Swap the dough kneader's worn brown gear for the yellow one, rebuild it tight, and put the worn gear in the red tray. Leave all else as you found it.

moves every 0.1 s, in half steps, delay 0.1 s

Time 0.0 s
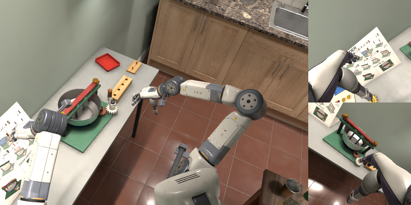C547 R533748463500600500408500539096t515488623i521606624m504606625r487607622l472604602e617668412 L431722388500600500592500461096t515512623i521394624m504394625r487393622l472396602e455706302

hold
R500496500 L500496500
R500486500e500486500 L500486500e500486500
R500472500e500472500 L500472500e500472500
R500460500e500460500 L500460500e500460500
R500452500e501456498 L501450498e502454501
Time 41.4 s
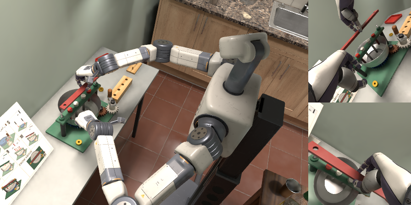C547 R463738481496600502410495544010t515529624i515564625m506544564r491541558l479541552e549706527 L470756435486597521554526420020t515477625i515428626m506457574r490460566l479461560e517717327

R611468515e543502563
R613486520e550508564
R615498526r500501499e556512564
R612508533501498498500e564514565
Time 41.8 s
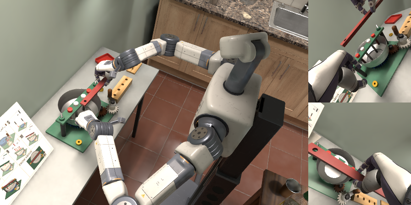C547 R486733484495600502410495543011t515529624i515564625m506545563r490541557l478542551e559707540 L471757435486597521554526420020t515477625i515428626m506457574r490460566l479461560e517717327

R609518540
R601530548499498497500
R596540557
R585550567
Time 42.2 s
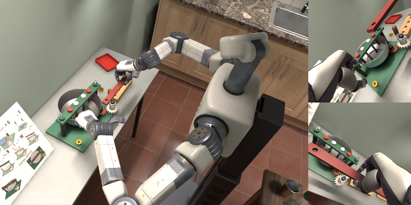C547 R507737492495600502409495542011t515529624i515564625m506545563r490542556l478542551e575712553 L471756435486597521554526420020t515477625i515428626m506457574r490460566l479461560e517717327

R574556574501498498500e616510559
R556562579e617502548
R543566585e618498540
R524570588e609498530
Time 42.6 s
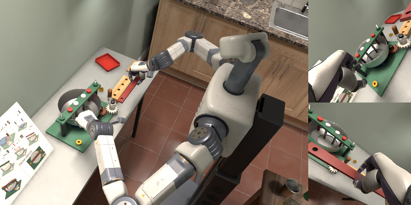C547 R521749508496600502409495541011t515529624i515564625m506545563r490542556l478542551e599713563 L471756435486597521554526420020t515477625i515428626m506457574r490460566l479461560e517717327

R510572591500498500500e594496519
R496572589e571494512
R485572589e549494507
R475572587500498500500
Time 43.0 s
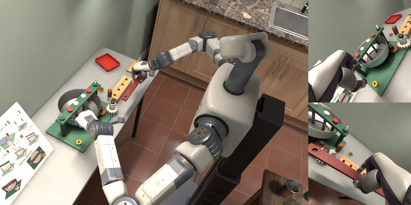C547 R522764526496600502408496540010t515529624i515564625m506545563r490542556l478542551e615712566 L471756435486597521554526420020t515477625i515428626m506457574r490460566l479461560e517717327

R468570584
R459572578
R455572572
R463570554
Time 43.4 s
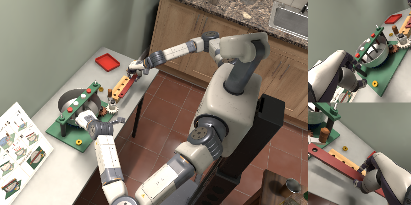C547 R516779543496600502408496539010t515529624i515564625m506545563r490542556l478542551e615715565 L471756435486597521554526420020t515477625i515428626m506457574r490460566l479461560e517717327

R472562536
R485546515500498500500 L501500498
R495532502
R499514497
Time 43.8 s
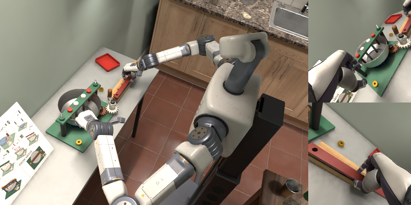C547 R511791550497600501408497538010t515529624i515564625m506545563r490542556l478542551e612719564 L470757435486597521554526420020t515477625i515428626m506457574r490460566l479461560e517717327

hold
hold
R500500500
hold
Rt501510497i502490497
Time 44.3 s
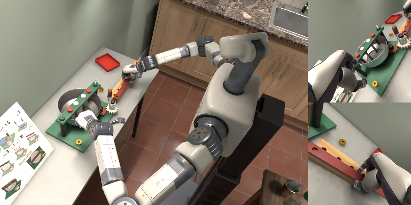C547 R511792550497600501408496538011t515529624i515564625m506545563r490542556l478542551e611720563 L471757435486597521554526420020t515477625i515428626m506457574r490460566l479461560e517717327

Rt500501500i500500501
Rt500498500i500502500
Rt500496500i500504500
Rt500496500i500504499
hold
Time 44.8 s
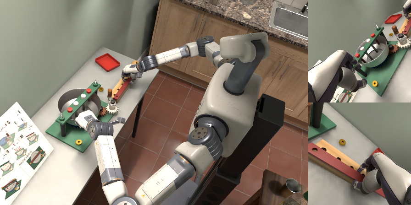C547 R511792550496600502408496538017t514524624i515569625m506545563r490542556l478542551e611720563 L471757435486597521554526420020t515477625i515428626m506457574r490460566l479461560e517717327

Ri500503500m500499505r500499504l500499501
Rm500498507l500498505
R500488500t501489500i500512500m500498507r500499507l500499504
R499468497t501486500i500514500m500500506l500499503
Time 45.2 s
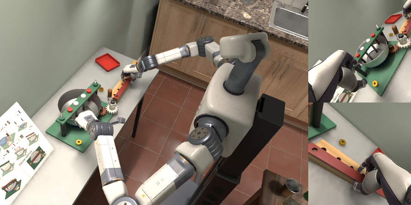C547 R511791550497600502408496538026t515518624i515577626m506542570r490541562l478540555e612720563 L471757435486597521554526420020t515477625i515428626m506457574r490460566l479461560e517717327

R496444494m500501504r500499504l500500502
R493428484t500494500m500501503r500500502e498472510
R489426478r500500502l501500502e494474508
R489438478m500500501e490482504
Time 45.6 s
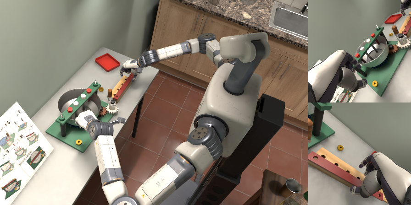C547 R510778547496600502408496538039t515509624i515584625m506543574r490540565l478540557e611715565 L471757435486597521554526420020t515477625i515428626m506457574r490460566l479461560e517717327

R491462485500500500500l500500502e492488503
R496484494l500500501
hold
Rl501499501
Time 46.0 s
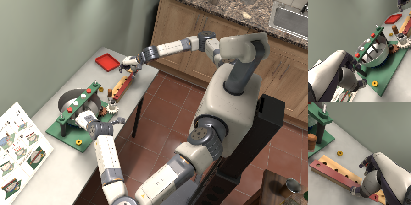C547 R509773545496600502408496538040t515509624i515584625m506543574r490540566l479539559e610713565 L471756435486597521554526420020t515477625i515428626m506457574r490460566l479461560e517717327

R500500500
hold
Rt500498500i501503500m500500504
Rt500491501i503510501m499504522
Rt500484500i506514500m498527543
Rt500482498i506517498m499552544
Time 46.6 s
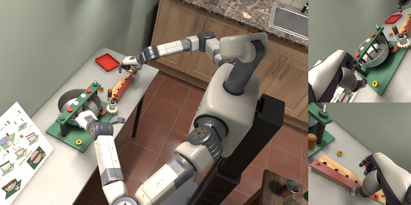C547 R509774545496600502408496538056t515500625i518594626m505548599r490540566l479539560e610713565 L471757435486597521554526420020t515477625i515428626m506457574r490460566l479461560e517717327

Ri505512498m501556527
Ri503507499m502538508
Rm501517500
Rt500499500
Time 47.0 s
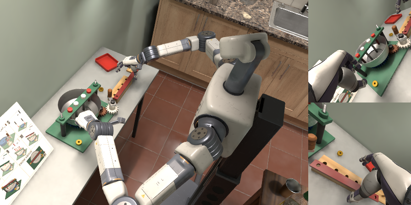C547 R509774545496600502408496538096t515488623i523606624m506605626r490540566l479539560e610713565 L471757435486597521554526420020t515477625i515428626m506457574r490460566l479461560e517717327

hold
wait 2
Lt500503500i500496500m500500503
Lt500513502i501485502m499497519r500503509l500500502
Lt500525501i502475501m497476542r499495534l501501522
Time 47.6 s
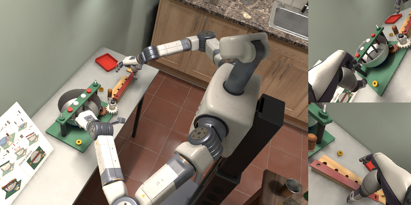C547 R509774545496600502408496538096t515488623i524606624m506606625r490540566l479539560e610713565 L471757435486597521554526420022t515479625i515426626m506457576r490460566l479461560e517717327

Lt500529498i503476498m496453544r497461553l498480545
Lt501522496i506482496m499442529r496434543l492446542
Lm501466509r498441519l492440521
Lt500505499i503492498m501480501r501471501l495456498
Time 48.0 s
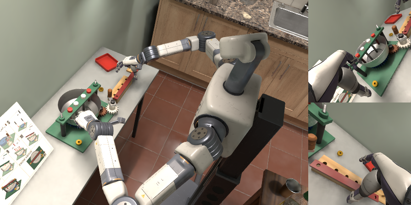C547 R509774545496600502408496538096t515488623i524606624m506606625r490540566l479539560e610713565 L471757435486597521554526420091t515509624i519401626m503405626r486413623l474426610e517717327

Lt500502500r501489498l500483494
Ll501493496
hold
hold
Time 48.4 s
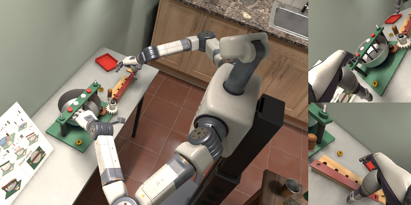C547 R509774545496600502408496538096t515488623i524606624m506606625r490540566l479539560e610713565 L471756435486597521554526420096t515512623i521395624m504394626r487394621l473399604e517717327

Ll499496498
Rt500502501i500498501m500499500 Lt500499501i500501501m500501500r500502500l499499500
R500492485t500517501i500485501m500488500 L500502504502500501500t500488502i500512501m500512500r500513500l500511505
R502478460500502500500t500516501i500486501 L501504509t500487502i500512501l500509504
R495466429t500512501i500489500m500489500 L502506516504502502500t500486501i500512500m500511500r500512500l500509504
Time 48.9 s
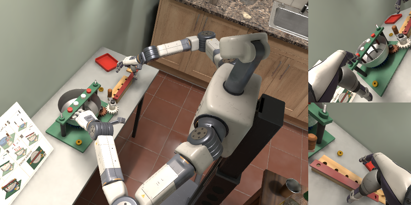C547 R509772542496600502408496539081t515499624i523593626m506597625r490540566l479539560e609714565 L471757436485596522554526420085t515504624i521405626m504403626r487404621l472406607e517717327

R488464409500502500500i500490500m500488500 L503508519506502502500i500511500m500511500r500513500l500512502
R476466399i500496500m500489500 L502512522505502504500t500497498i500511500m500512500r500513500l500512501
R466468398501502498500t500500498i500497500m500495500e416514472 L500512526507504505500t500497498i500512500m500512500r500512500l500511500
R454470401t500506499i500498500m500497500e405512463 L502514531507504505500t500491500i500511500m500512500r500512500l500508499
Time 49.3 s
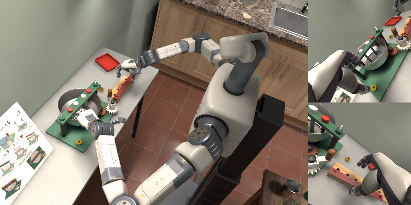C547 R505764522496600502408496540067t515504625i523586626m506585625r490540566l479539560e597717561 L471759441484595526551531420062t515495624i521419626m504417626r487419621l473421610e516721330

R445474408498502499500t501500500m500498500e402510455 L502514531507504503500t500488500i500507500m500512500r500505500l500503500
R436476409498502499500t501507500i500493499m500493499r500500498l500501498 L503514534507504505500t500488500i500505500m500506500r500505500l500503500
R429476415t500501500i500500499m500499500r499500500l500501500 L503514534508504506500t500489500i500504500m500504500r500503500
R422478420500502500500t500510499i500498499m500497499r500500499l500500499 L503514534508502506500t500498500i500504500
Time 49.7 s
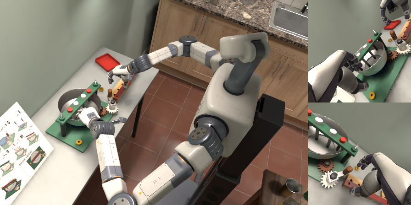C547 R494760506497600501409497541057t516509625i523581625m506581625r490540565l479539559e577719551 L472761447482594530548535420041t515483624i521427626m504427626r487426621l472425609e516725334

R418482427t499501499i500502500m501503500r500500501l500500501 L502514533507502503500t500494499i500506499m500504499
R412484431500502500500e414488426 L502514531507504503500t500498500i500501500m500501500
R409488439500502500500t500497500l500500501e418482421 L503514529507504505500i500498500
R404492443500502500500e426482418 L503512525507502505500m500498500
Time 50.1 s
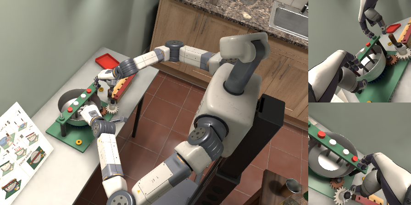C547 R477756491498600501409497542056t515511624i523583625m507583625r490540566l479539559e559717536 L472764454480591536545541421032t515478624i521431625m504430625r487428621l472426609e516730338

R402500449500502500500e434482414 L503508523505502504500m500499500
R413508460e447488420 L503508519504502502500
R430520471499502502500e463496433 L502506516504502502500
R456520486 L501504509
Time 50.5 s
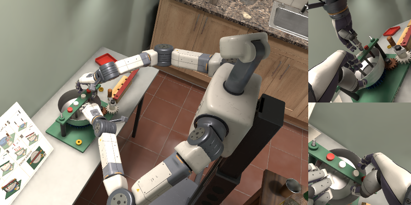C547 R458757481499600501410498543058t515510624i523583625m507583625r490540566l478539560e547714519 L472766458479590539543544422034t515478625i521428625m504429625r487428621l472426609e516734341

hold
hold
R501502503
hold
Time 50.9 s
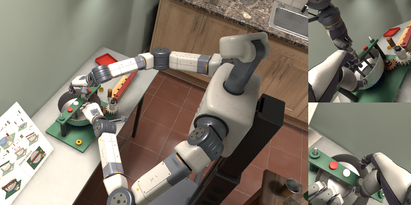C547 R454759480498600501410498544058t515510624i523583625m507583625r490540566l478539560e546715517 L473766459478589540543545422034t515478625i521428625m504429625r487428621l472426609e516734341

R500506500t500502500i500499500 L498506499t500499500i500502500m500501500r500504500l500504500
R500520500t500510499i500495500m499496499r500500499l500500499 L496528505t501487497i500506499m500504499
R500534500t500502500i500499500m499500500r500499500l501500500 L494552508t500496500i500504500m500504500
R500538500t501512499i500493500m500494500r500500499l501500499 L492562510t501485496i500507498m500505499
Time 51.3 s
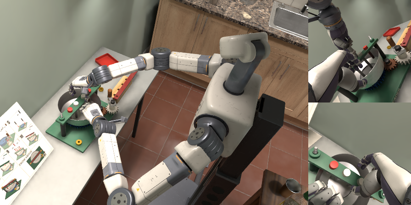C547 R454761480498600501410498544050t515516624i523580625m506581624r490540566l478539559e547716517 L472770460478589540543545422025t516472623i521432625m504431625r487432621l472429609e517736343

R500532500t500497501i500500501m500499501r500500501l500500501 L491558507t499502501i500500501m500500501
R500526500i500501500 L493544506t499504501m500499500
R500520500 L497530503m500499500
L499512502i500499500
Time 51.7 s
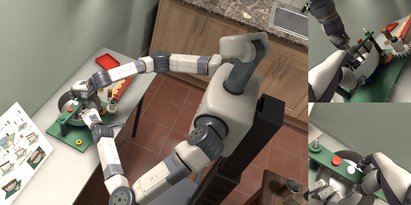C547 R454768480498600501410498544051t515514625i523580625m506580625r490540566l478539560e547719516 L470781461479589540543545422024t515472624i521433626m504432625r487432621l472430609e518740346

hold
hold
Rt500505500i500495501m500495500 L500500500t500495500i500506500m500504500r500505500l500505500
hold
Rt500505500i500495500m500495500 Lt500495500i500506500m500504500r500505500l500505500
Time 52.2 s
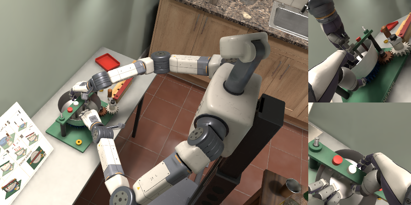C547 R454768480498600501410498544045t515517625i523577626m506576625r490540567l478539560e547719516 L470781461478589540543545422019t515470624i521437626m504435625r487436621l472433609e519740346

Rt500505500i500494500m500495500 Lt500496500i500506500m500504500r500505500l500506500
Rt500505500i500493500m500495500 Lt500496500i500506500m500504500r500505500l500506500
Rt500500499i500499500m500499500 Lt500496500i500506499m500504500r500505500l500506500
Rt501518496i499492498m500492498r500500498l501500498 Lt500496500i500501499m500505500r500505500l501506500
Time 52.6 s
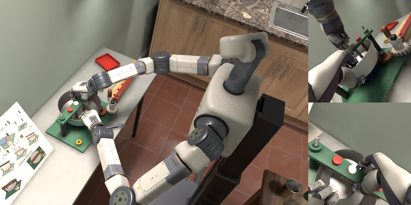C547 R454768480498600501410497544039t515519625i524573626m506573626r490540567l478539560e547719516 L470781461478589540543545422009t515465624i521443626m504440625r487442622l472440609e519740346

Rt503535488i498484495m500485494r500500497l501500497 Lt500496500m500505500r500505500l501506500
Rt505544482i498478493m499479491r500500497 Lt500496500m500505500r500505500
Ri498478493r500500497l501500497 Lt500495500m500505500r500504500l500500499
Rt505543482i498476493m499478491r500500497 Lt500501500i500499500m500505500
